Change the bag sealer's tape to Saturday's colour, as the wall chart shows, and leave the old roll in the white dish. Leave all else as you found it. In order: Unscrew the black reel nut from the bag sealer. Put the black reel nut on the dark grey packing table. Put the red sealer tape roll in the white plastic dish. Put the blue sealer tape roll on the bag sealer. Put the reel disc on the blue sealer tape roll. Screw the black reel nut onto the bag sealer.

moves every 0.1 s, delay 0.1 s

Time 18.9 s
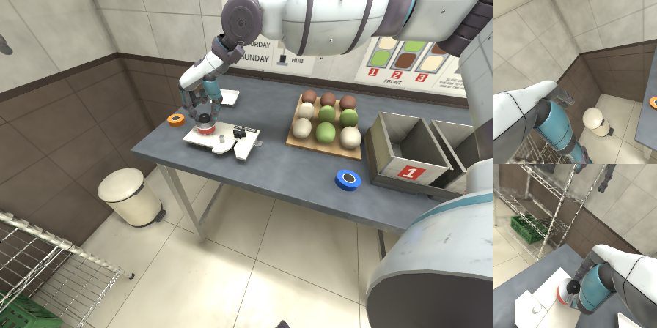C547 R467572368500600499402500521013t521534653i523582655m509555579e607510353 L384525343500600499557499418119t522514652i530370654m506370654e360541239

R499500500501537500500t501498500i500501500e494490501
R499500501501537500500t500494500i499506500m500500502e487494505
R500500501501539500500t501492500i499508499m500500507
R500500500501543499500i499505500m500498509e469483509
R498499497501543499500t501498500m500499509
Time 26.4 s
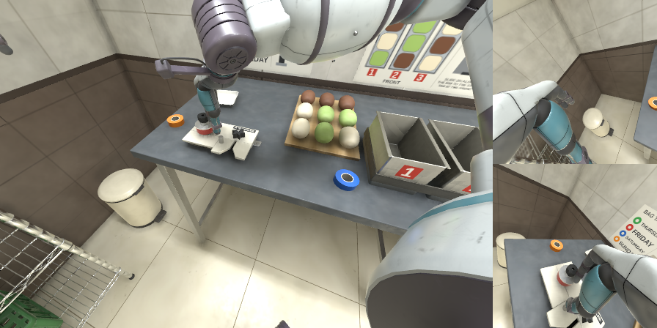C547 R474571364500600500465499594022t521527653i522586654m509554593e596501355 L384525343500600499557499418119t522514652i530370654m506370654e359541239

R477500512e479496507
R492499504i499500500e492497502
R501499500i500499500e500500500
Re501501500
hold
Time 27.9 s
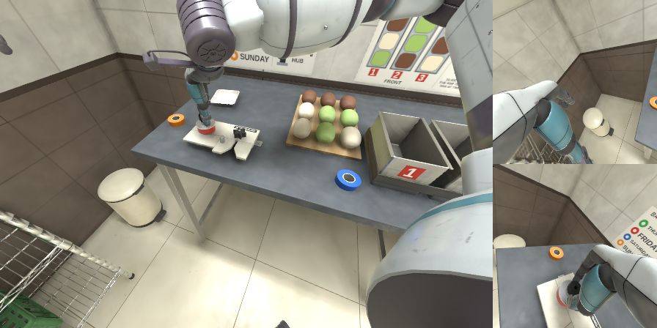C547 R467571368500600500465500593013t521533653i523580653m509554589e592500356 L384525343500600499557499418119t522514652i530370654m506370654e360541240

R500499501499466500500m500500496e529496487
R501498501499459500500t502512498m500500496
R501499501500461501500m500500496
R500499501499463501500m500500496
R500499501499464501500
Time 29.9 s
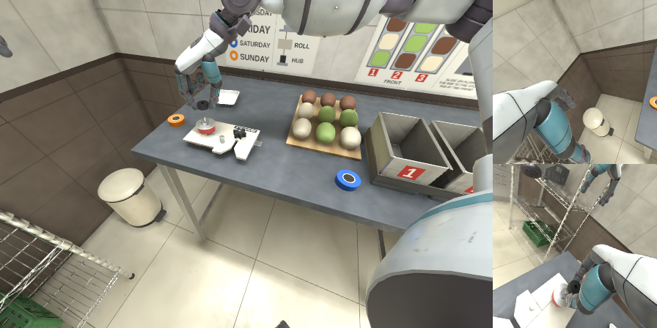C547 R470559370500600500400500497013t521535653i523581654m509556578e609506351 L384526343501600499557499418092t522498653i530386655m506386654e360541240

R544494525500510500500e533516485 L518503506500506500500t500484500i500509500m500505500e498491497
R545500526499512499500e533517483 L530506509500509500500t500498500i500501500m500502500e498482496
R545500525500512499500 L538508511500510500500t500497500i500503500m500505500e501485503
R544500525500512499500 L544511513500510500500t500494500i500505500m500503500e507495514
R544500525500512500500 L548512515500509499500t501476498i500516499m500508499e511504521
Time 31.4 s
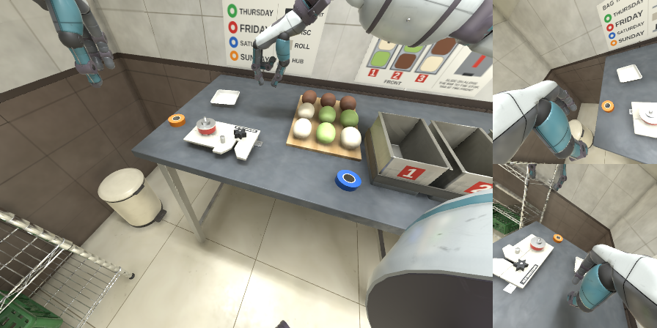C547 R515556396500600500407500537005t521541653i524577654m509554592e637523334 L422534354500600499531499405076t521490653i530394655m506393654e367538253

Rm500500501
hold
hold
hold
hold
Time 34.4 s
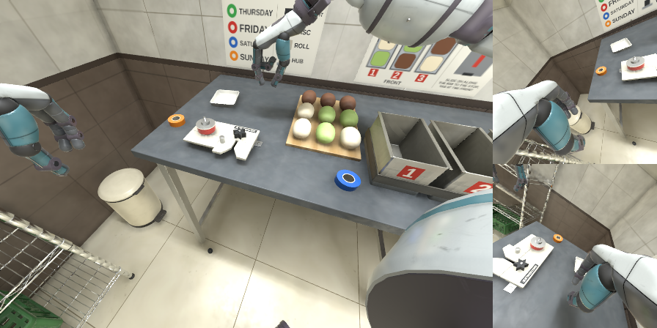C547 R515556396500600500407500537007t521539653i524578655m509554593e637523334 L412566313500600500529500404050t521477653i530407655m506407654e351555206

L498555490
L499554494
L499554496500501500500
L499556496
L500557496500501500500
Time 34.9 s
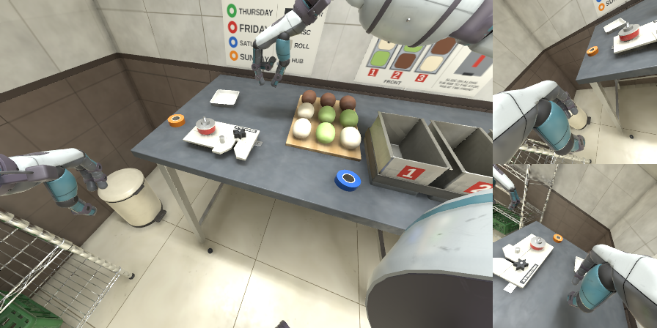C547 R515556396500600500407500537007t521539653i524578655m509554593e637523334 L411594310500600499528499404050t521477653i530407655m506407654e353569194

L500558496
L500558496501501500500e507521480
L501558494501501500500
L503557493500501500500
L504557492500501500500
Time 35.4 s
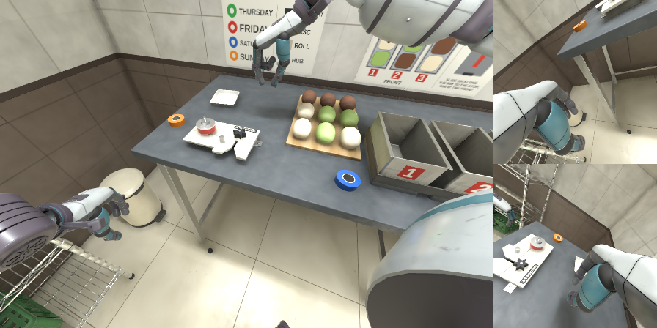C547 R515556396500600500407500537007t521539653i524578655m509554593e637523334 L411621308500600499527499404050t521477653i530407655m506407654e356579186

L505556491501501500500e509518483
L506556489501501500500e509517483
L507556487e510518484
L509556486500501500500e511520485
L510555485e511519486
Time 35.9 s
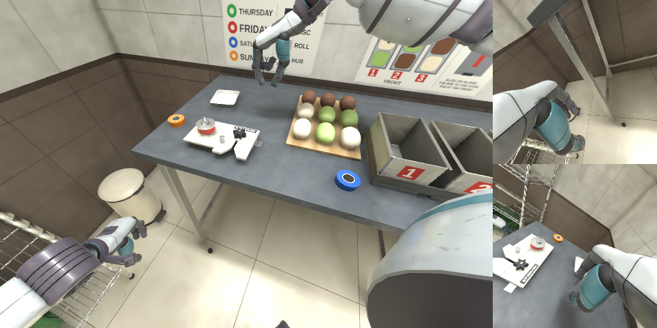C547 R515556396500600500407500537007t521539653i524578655m509554593e637523334 L415654301500600499525499403050t521477653i530407655m506407654e362591176

L511554484501501500500
L512553482501501500500
L513553481
L514553480500501500500e514519487
L515552480e514518489
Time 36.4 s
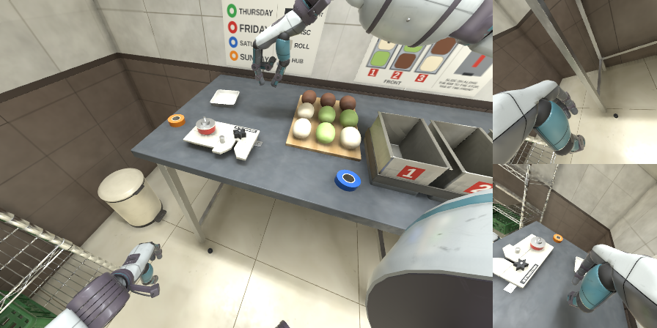C547 R515556396500600500407500537007t521539653i524578655m509554593e637523334 L422682292500600499524499403050t521477653i530407655m506407654e369602169

L515552480501501500500e515518488
L515551479501501500500e517519488
L515551478500501500500e518520489
L515551479500501500500e519520490
L515552480e520520491
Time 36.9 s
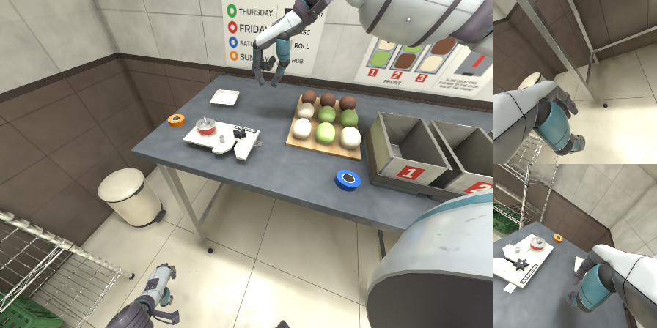C547 R515556396500600500407500537007t521539653i524578655m509554593e637523334 L429709281500600499522499402050t521477653i530407655m506407654e378612164

L515552479501501500500e521521491
L516552479e522521492
L515552479500501500500
L515551480
L515551479e526522493
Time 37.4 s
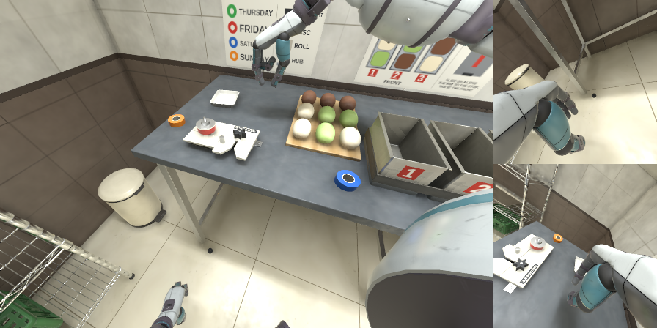C547 R515556396500600500407500537007t521539653i524578655m509554593e637523334 L437733272501600499520499402050t521477653i530407655m506407654e386620161

L514546480e525520494
L512539484e523517495
L508529488e518513497
L506520492e512509498
L503511495
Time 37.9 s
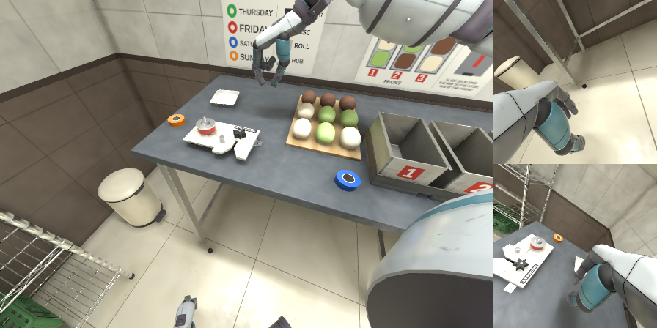C547 R515556396500600500407500537007t521539653i524578655m509554593e637523334 L443754263500600500521500402050t521477653i530407655m506407654e399630158

hold
hold
hold
B504503494
B512507482
B523513466
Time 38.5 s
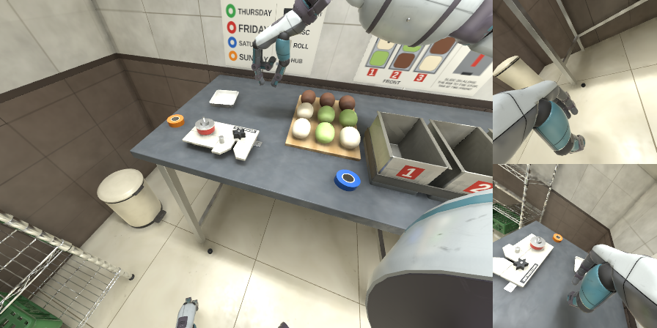C547 R515556396500600501407500537007t521539653i524578655m509554593e636523335 L443755263500600500521500402050t521477653i530407655m506407654e400631158

B534518452
B543523440
B549526432
B552527426
B553527425
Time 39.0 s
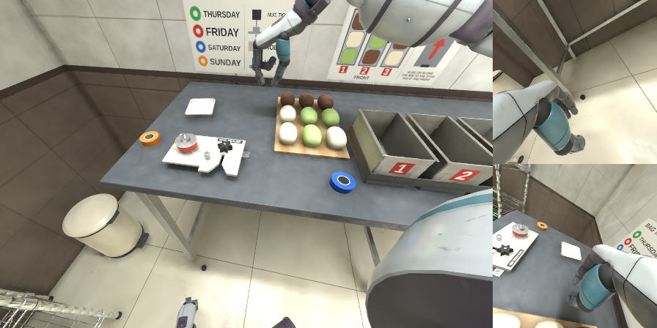C547 R515556396500600501407500537007t521539653i524578655m509554593e637523334 L443755263500600500521500402050t521477653i530407655m506407654e400631158

B551526426
B547524432
B541521441
B533518453
B522513467
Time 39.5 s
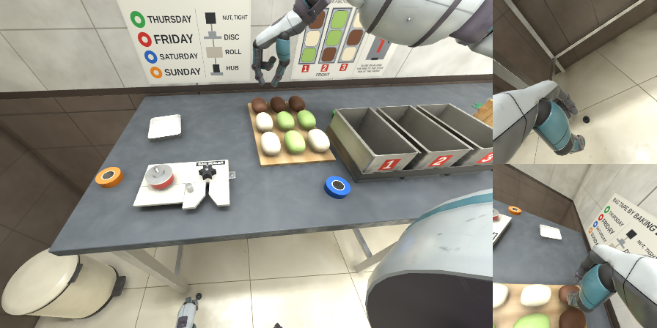C547 R515556396500600500407500537007t521539653i524578655m509554593e637523335 L444755263501600500521500402050t521477653i530407655m506407654e403631155

B511506483
hold
hold
hold
hold
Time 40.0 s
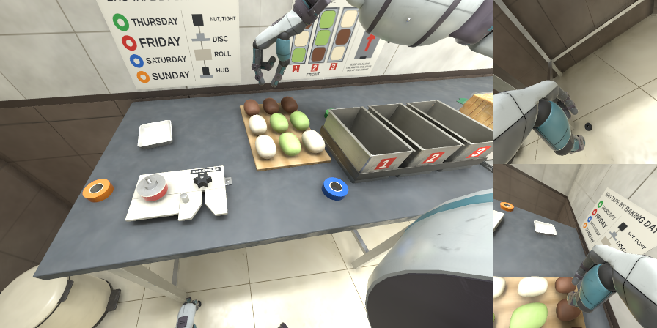C547 R515556396500600500407500537007t521539653i524578655m509554593e637523334 L443755263500600500521500402050t521477653i530407655m506407654e400631158

hold
hold
hold
L498508506
L495518514500501500500
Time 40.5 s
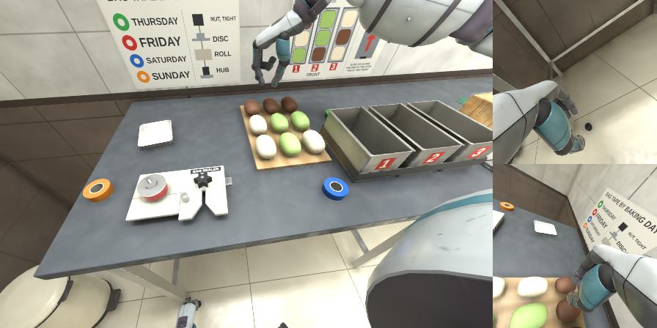C547 R515556396500600500407500537007t521539653i524578655m509554593e637523334 L443756263500600500521500402050t521477653i530407655m506407654e401631159

L492527522500502500500
L490533526
L490540527500501500500e519518535
L492544524500502500500e523519536
L493540519e526518530
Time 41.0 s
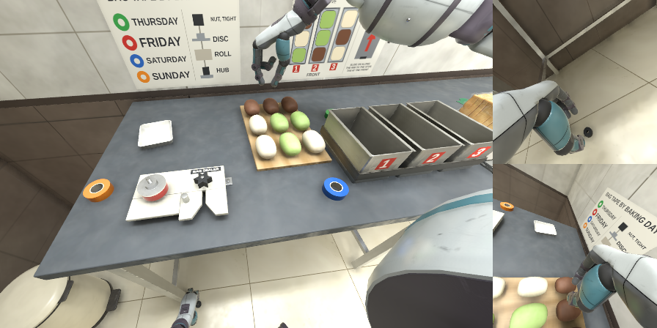C547 R515556396501600500407500537007t521539653i524578655m509554593e637523334 L438775276501600500517500402050t521477653i530407655m506407654e409640175

L497535510e527516521
L498525505501501501500
L500516501
L500507500500501500500
hold
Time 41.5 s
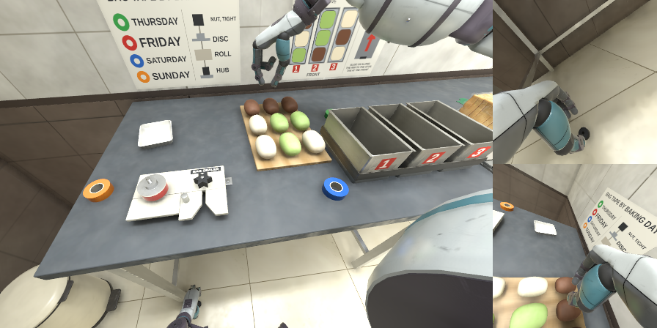C547 R515556396500600500407500537007t521539653i524578655m509554593e637523334 L437787279500600500516500401050t521477653i530407655m506407654e418645181

L500500501
hold
L500501500
L499506499
L497513499
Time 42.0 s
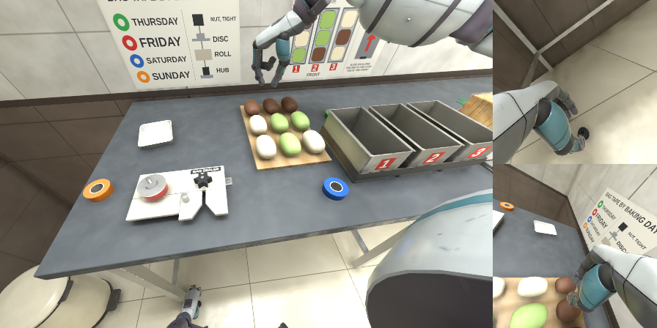C547 R515556396500600500407500537007t521539653i524578655m509554593e637523334 L437788279501600500515500401050t521477653i530407655m506407654e420646182

L497520500
L497523500
L500519499
L500512498500500501500
hold
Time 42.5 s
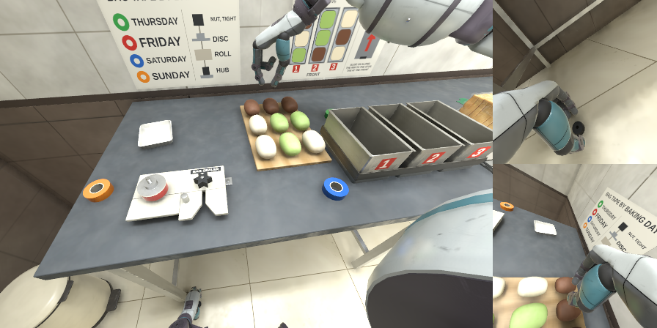C547 R515556396500600500407500537007t521539653i524578655m509554593e637523334 L437797278501600500515500401050t521477653i530407655m506407654e430650186

L500502500
hold
hold
hold
hold
L500502499
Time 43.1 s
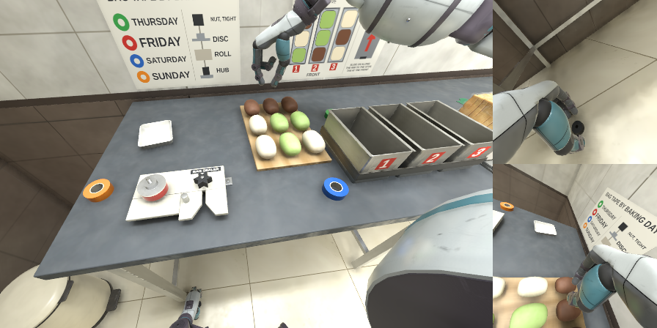C547 R515556396500600500407500537007t521539653i524578655m509554593e637523334 L436798279500600500515500401050t521477653i530407655m506407654e433651186

L500504500
L500505500
L500504501
L500505500
L500504501
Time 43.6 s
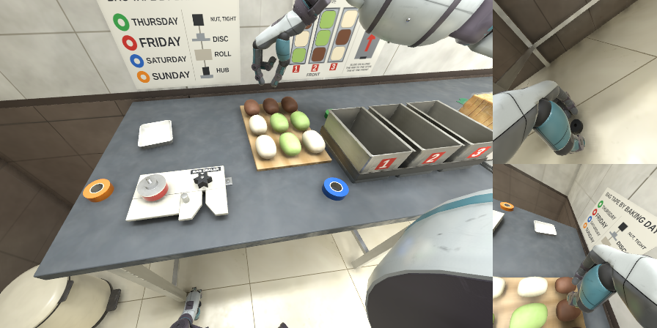C547 R515556396500600500407500537007t521539653i524578655m509554593e637523334 L437800278500600500515500401050t521477653i530407655m506407654e436652187

L500505500
L500505500
L501505500
L499505500
L500505501
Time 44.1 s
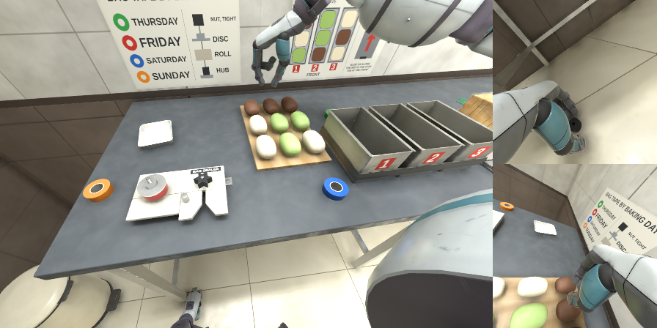C547 R515556396500600500407500537007t521539653i524578655m509554593e637523334 L437802279500600500515500401050t521477653i530407655m506407654e443653189

L499505500
L500500499
L500500497t501497500
hold
Lt500499500
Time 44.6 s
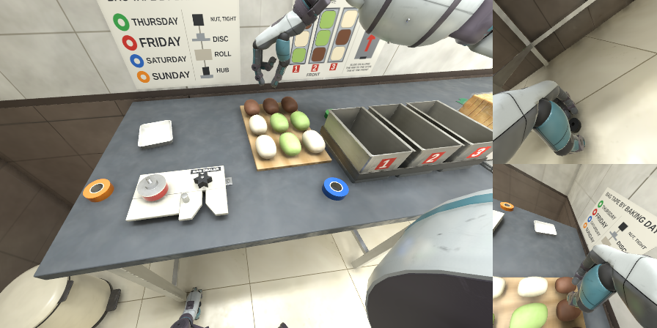C547 R515556396501600500407500537007t521539653i524578655m509554593e637523334 L437803279500600500515500401050t521477653i530407655m506407654e445654190

hold
hold
L500500499t500498500i500503500m500502500
Lt500494500i500506500m500505500
Lt500491500i500510500m500509500
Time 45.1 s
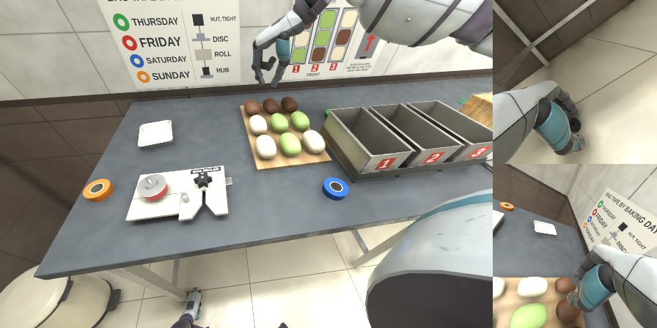C547 R515556396500600500407500537007t521539653i524578655m509554593e637523334 L436802278500600500515500401046t521475653i530409655m506409654e445654190

Lt500489500i500511500m500511500
Lt500489500i500512500m500511500
Lt500490500i500506500m500506500
Lt500497500i500506500m500505500
Lt500499499i500503499m500501499
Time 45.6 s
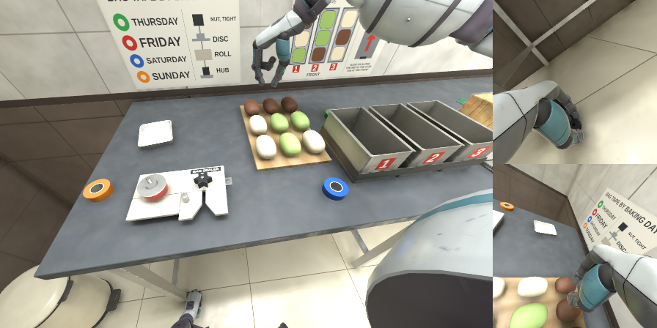C547 R515556396500600500407500537007t521539653i524578655m509554593e637523334 L436802279500600500515500401023t521464654i530420655m506420655e445654190

Lt501495498i500506498m500502499
Lt501490496i500507497m500503498
L501500500t501490497
Lt501493498i500503499
Lt500496499i500501500m500503499
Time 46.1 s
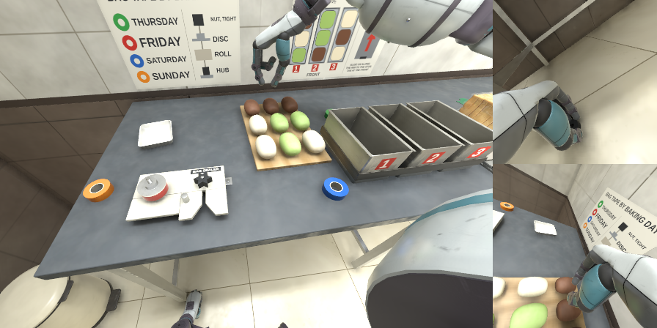C547 R515556396500600500407500537007t521539653i524578655m509554593e637523334 L437803278500600500515500401020t522462652i530424654m506420654e445654190

hold
hold
Lt500495499i500503499
hold
hold
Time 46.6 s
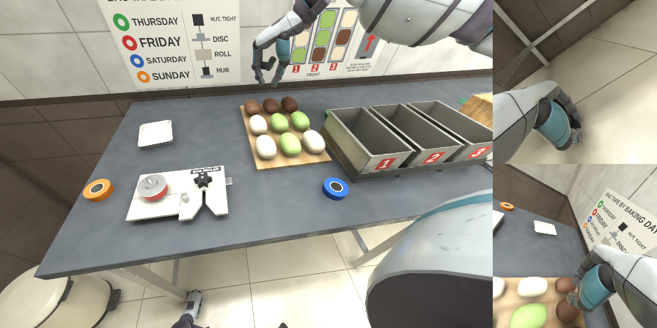C547 R515556396500600500407500537007t521539653i524578655m509554593e637523334 L437802278500600500515500401021t522463652i530424654m506420654e445654190

L499496501
L499492501
L499485500500499500500
L501479499t500493499m500504499
L500471498t500491498i499504499
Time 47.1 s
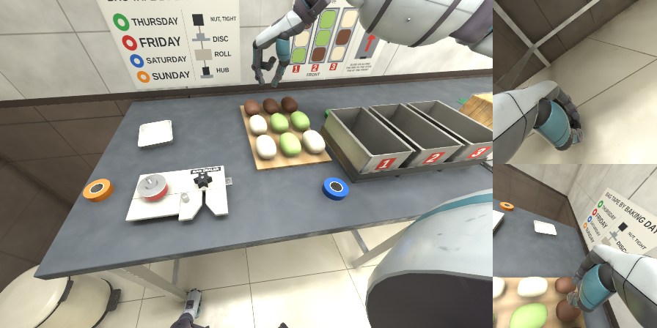C547 R515556396500600500407500537007t521539653i524578655m509554593e637523334 L436797279499600500516500401020t522463652i530424654m506421654e432650186

L501465498m501505498
L503459496500499499500t500490498i500505499
L506455491i500505499m501506498e459479476
L509453486e463478473
L510455483500500500500e470479472
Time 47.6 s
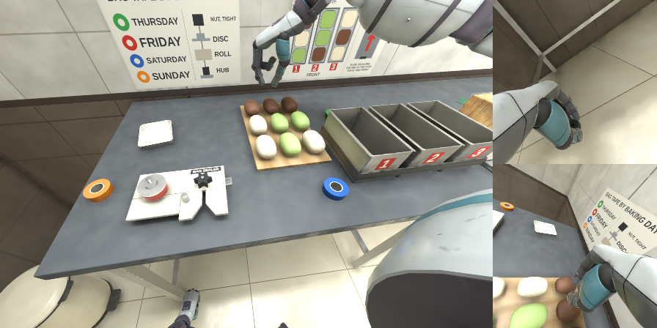C547 R515556396500600500407500537007t521539653i524578655m509554593e637523334 L439775275500600500518500402020t522462653i530424654m506421654e410640173

L512459481e477482473
L511462482e482484475
L510468485500499500500e486486479
L508473488e490489483
L506480491e493492488
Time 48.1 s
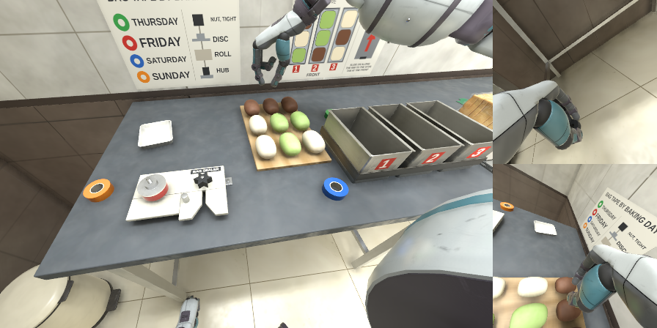C547 R515556396500600500407500537007t521539653i524578655m509554593e637523334 L445757266500600500519500402020t522462653i530424654m506421654e401632161

L503486494e495494491
L502493498e497497496
Lt499494499i500502500m500504499e499499499
hold
Lt499494498
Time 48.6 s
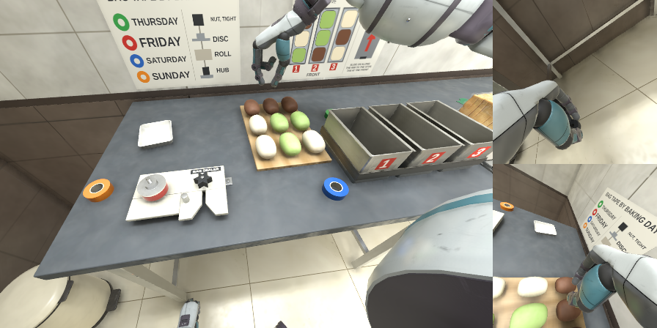C547 R515556396500600500407500537007t521539653i524578655m509554593e637523334 L446753264500600500519500402020t521463653i530424655m506421655e400631159

B499500501
B494497508
L500499500 B485491521
B475484537
B465477551
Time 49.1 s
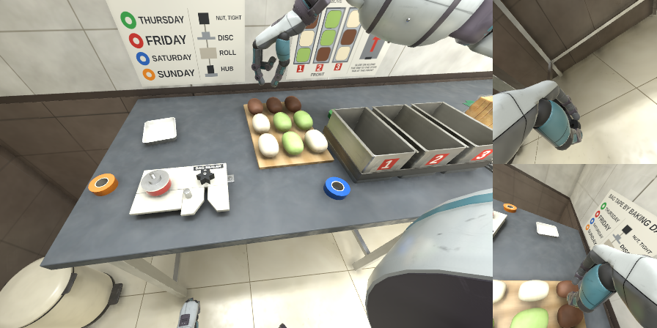C547 R515556396501600500407501537007t521539653i524578655m509554593e638523333 L446753264500600499519499402020t521463653i530424655m506421655e399631161

B457472562
B452468570
B449466574
B449465575
B451467571
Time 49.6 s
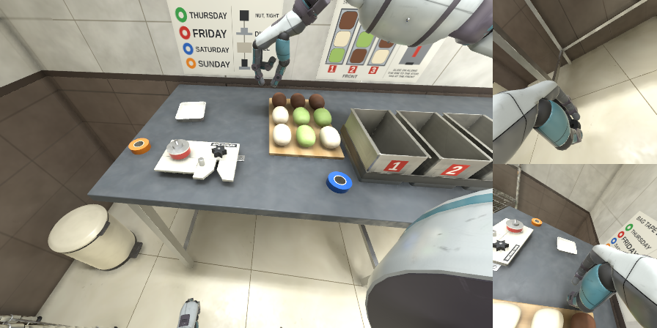C547 R515556396501600500407501537007t521539653i524578655m509554593e637523335 L446753264500600500519500402020t521463653i530424655m506421655e400631159

B456471564
B463476554
B472482542
B482488527
B492495512
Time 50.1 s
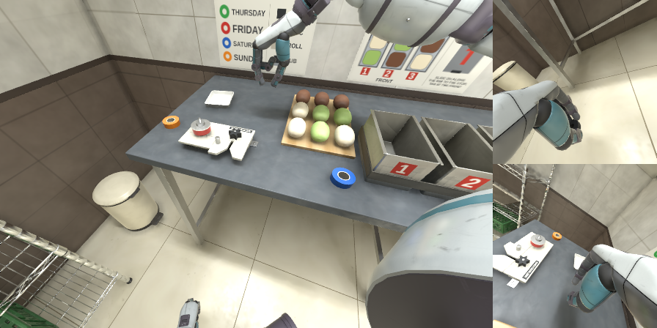C547 R515556396501600501407500537007t521539653i524578655m509554593e636523335 L445753264499600500519500402020t521463653i530424655m506421655e400631159

hold
hold
hold
hold
Lt501494499m500505498
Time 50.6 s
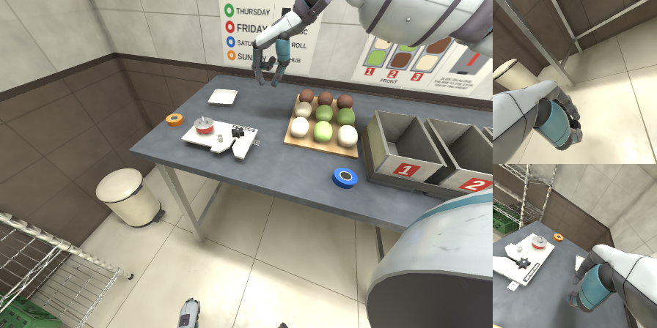C547 R515556396501600500407500537007t521539653i524578655m509554593e637523334 L446753264500600500519500402020t521463653i530424655m506421655e400631159

hold
hold
L497492503
L495484507
L491474511
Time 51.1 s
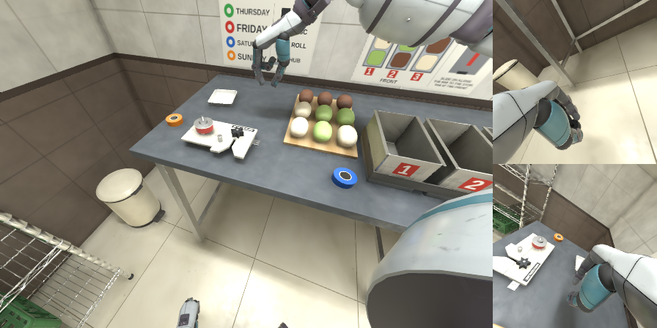C547 R515556396500600500407500537007t521539653i524578655m509554593e637523334 L444750265499600500519500402020t522463653i530424655m506421654e398630159

L490467514
L486459518t499493498e475482507
L484453521e473479510
L482450522e473478509
L483450521t500492498i500503499m501505498e475478509
